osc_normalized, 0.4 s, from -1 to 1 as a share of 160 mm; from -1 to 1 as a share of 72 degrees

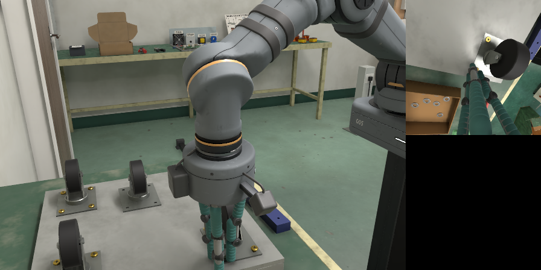R 600 210 825, -4 -9 -100, -46 -88 10, 19. Base. Camera 754 651 1215, -26 -90 -36, -96 29 -2

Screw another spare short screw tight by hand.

[-0.045, -0.005, 0.000, 0.000, 0.004, 0.659, 0.70, 0.000, 0.000, 0.000]
